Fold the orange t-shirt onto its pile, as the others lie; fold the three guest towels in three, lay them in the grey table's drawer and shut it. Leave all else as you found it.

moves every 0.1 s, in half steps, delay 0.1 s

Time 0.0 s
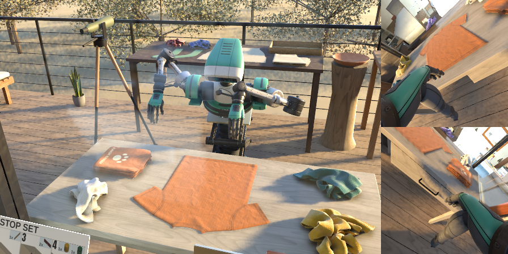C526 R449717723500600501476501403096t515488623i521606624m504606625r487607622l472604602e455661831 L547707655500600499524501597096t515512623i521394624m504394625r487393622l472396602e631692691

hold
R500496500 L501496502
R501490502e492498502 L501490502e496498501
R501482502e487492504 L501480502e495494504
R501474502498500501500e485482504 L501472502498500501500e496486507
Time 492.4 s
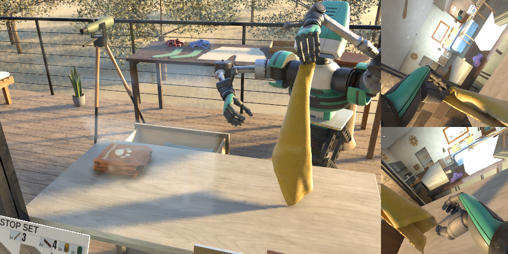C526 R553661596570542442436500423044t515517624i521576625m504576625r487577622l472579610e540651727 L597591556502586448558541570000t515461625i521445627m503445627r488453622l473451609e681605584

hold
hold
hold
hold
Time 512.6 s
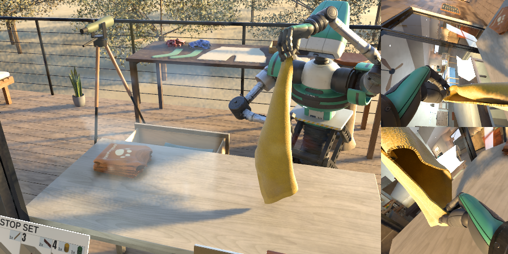C526 R589698562523535409403500475000t515539626i521554627m506550627r487547622l472549609e558689683 L579586552471570435595532493000t515460625i521445627m503445627r488453622l473451609e681610581

hold
hold
hold
hold
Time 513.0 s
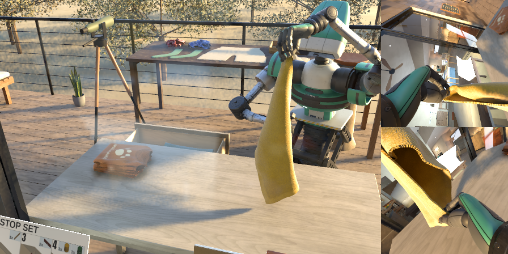C526 R589698562523535409403500475000t515539626i521554627m506550627r487547622l472549609e558689683 L579586552471570435595532493000t515460625i521445627m503445627r488453622l473451609e681610581

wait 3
R495496504 L500500500502498499500
R492492506501498502500 L500502500502494499500
R488488510503498503500 L501502502504492499500
R485486513504498502500 L501502502504490499500
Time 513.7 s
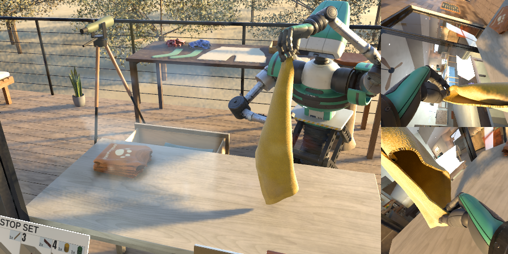C526 R588697563524536410403500474000t515539626i521554627m506550627r487547622l472549609e557688685 L579586552474571435595531496000t515460625i521445627m503445627r488453622l473451609e680610581

R481482515505496503500e477478516 L501504502506488498500
R477480516507494505500e474474519 L501506502506486498500
R472478520507494505500e473472524 L500510500507482499500
R468476524507494505500e473472527 L500512500509480498500
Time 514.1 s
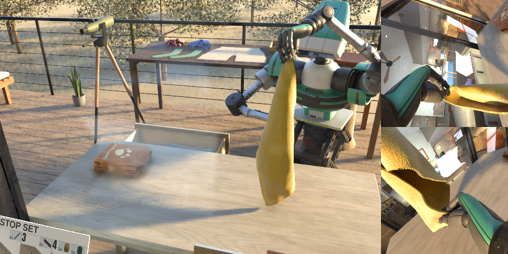C526 R584694566525539411404498472000t515539626i521554627m506550627r487547622l472549609e553685687 L579588552480574436595530504000t515460625i521445627m503445627r488453622l473451609e679608582

R465470526508494506500e471468531 L501514502510478497500
R460470527511494507500e472464536 L501516502512476498500
R456466528511492507500e470458540 L500518500512474498500
R453464531511490507500e471456544 L500522500513472497500
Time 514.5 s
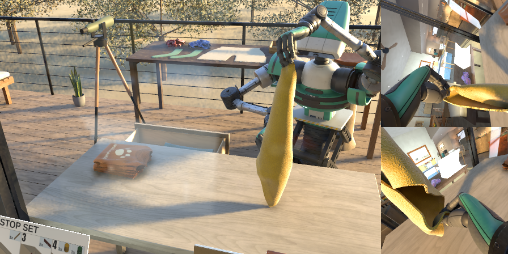C526 R575688572527547416406496467000t515539626i521554627m506550627r487547622l472549609e546676696 L580592552492580440593528524000t515460625i521445627m503445627r488453622l473451609e675606585

R450466533512490508500t506549474e474456544 L500526500515470496500
R451464532510492510500e479454543 L500524500513470497500
R450466531512492508500 L500526500514470499500
R450464531512490508500 L503528500514470501500
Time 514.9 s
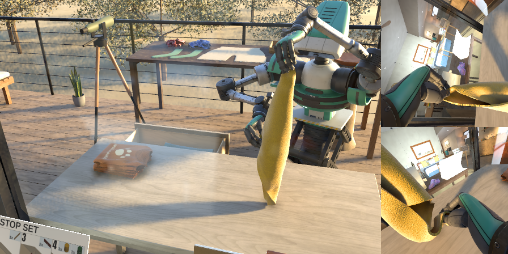C526 R565681579530555422408493460000t515539626i521554627m506551627r487547622l472549609e541666706 L580597552506586449586522547000t515460625i521445627m503445627r488453622l473451609e669605589

R449464529511490507500 L503534500515472503500
R449466529512492508500 L502536499515472503500
R448468527512492511500 L502538499515472503500
R448468527512492511500 L501540502514472504500
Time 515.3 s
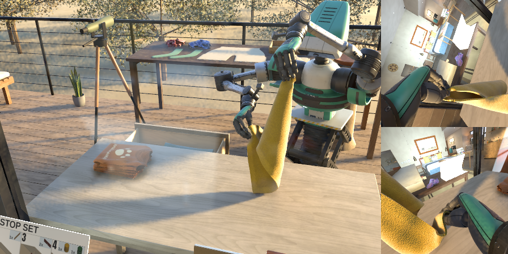C526 R554674586531563429412491454000t515539626i521554627m506551627r487547622l472549609e539659714 L581605552514591461573517566000t515460625i521445627m503445627r488453622l473451609e665607590

R448466527512490511500 L501542502515472506500
R448464527511490514500e499466524 L503542500517472505500
R446466526511492514500 L503544500517470505500
R445468524513492513500 L504546502515470503500
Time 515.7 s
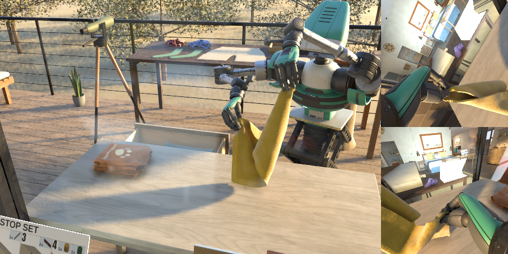C526 R542667592529572437416487447000t515539626i521554627m506551627r487547622l472549609e539652719 L581614553517596476557511582000t515460625i521445627m503445627r488453622l473451609e662610589

R445468524513492513500 L504546502515472503500
R446468526513492515500 L503544500515472506500e493512498
R446470526513492515500 L503542500515472506500
R446472526511492514500 L506542501514472507500
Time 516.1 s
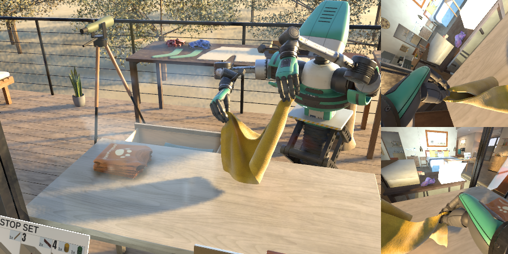C526 R532662596526579444420485441000t515539626i521554627m506551627r487547622l472549609e539650721 L582624553517598489540503591000t515460625i521445627m503445627r488453622l473451609e661612589

R446472526511492514500 L506542501511470507500
R448476527511492514500 L506540501511470507500
R449478526511492514500 L504538502509472508500
R453480525510494515500 L504536502509474508500
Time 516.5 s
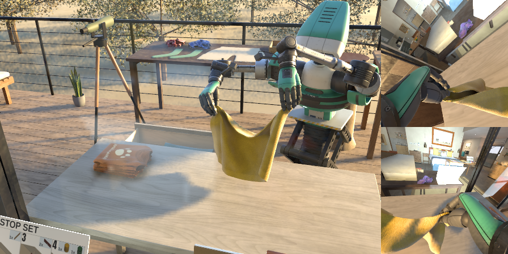C526 R520657602521586453426483435000t515539626i521554627m506551627r487547622l472549609e539647721 L582633554513599501519496598000t514460625i521445627m503445627r488453622l473451609e660616587

R458484524508496516500e501486504 L506534501508476506500
R461486524507496515500 L506532501508478506500
R462486523507496515500 L504530502507480505500e505502496
R467488522506496513500 L503528500507480505500e507496499
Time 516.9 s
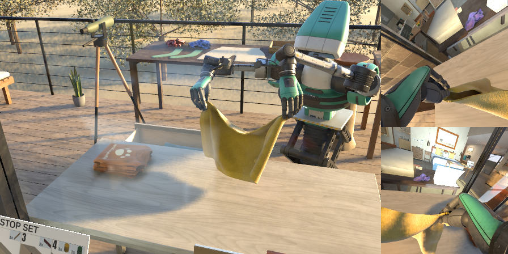C526 R510653608513590459431479431000t515539626i521554627m506550627r487547622l472549609e539645722 L583640554507599509502491600000t514460625i521445627m503445627r488453622l473451609e660620585

R470490520505496512500 L504522499507482505500
R471492518506498511500 L504522499505484503500
R474492516505498509500 L503520500504486505500
R479492515505498509500 L503516500504488505500
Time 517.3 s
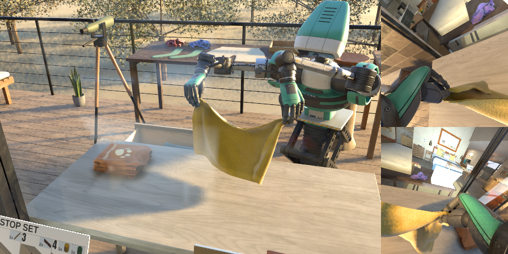C526 R503652612506593464435476428000t515539626i521554627m506550627r487547622l472549609e539644723 L583646555502599514489486598000t514460625i521445627m503445627r488453622l473451609e661620584

R482494512504498507500 L504514502504490505500
R485494510502498506500 L503512503504490502500
R489496509502498506500 L503510500503492500500
R491496508 L500506500501494502500
